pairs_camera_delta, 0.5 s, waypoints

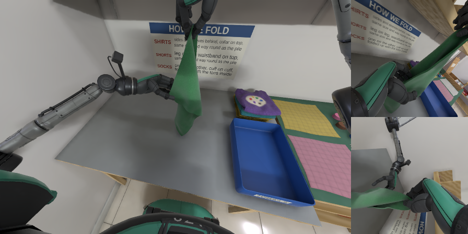R 39 -220 304, -4 17 98, -100 0 -4, 0, tips 19 40 125, 23 54 127, 3 46 124, -13 47 122, -27 48 110. L -5 -92 438, 87 48 5, -35 71 -61, 41, tips 15 -19 124, 21 -75 125, 4 -75 125, -12 -76 122, -28 -78 109. Base. Head 9 43. Camera 535, -2 -66 -75

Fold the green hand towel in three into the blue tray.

R: position x=+0 y=+0 z=+0 rotation rx=+0.0 ry=+0.3 rz=+0.4 thumb thumb_x=+0 thumb_y=+33 thumb_z=-17 index index_x=-5 index_y=-24 index_z=-11 middle middle_x=+1 middle_y=-5 middle_z=-3 ring ring_x=+0 ring_y=+0 ring_z=+0 little little_x=+0 little_y=+0 little_z=+0 | L: position x=+0 y=+1 z=+0 grip=-1 thumb thumb_x=+0 thumb_y=+0 thumb_z=+0 index index_x=+0 index_y=+0 index_z=+0 middle middle_x=+0 middle_y=+0 middle_z=+0 ring ring_x=+0 ring_y=+0 ring_z=+0 little little_x=+0 little_y=+0 little_z=+0 | base forward=+0 left=+0 turn_left=+0.0 | head pan=-0.1 tilt=+0.0
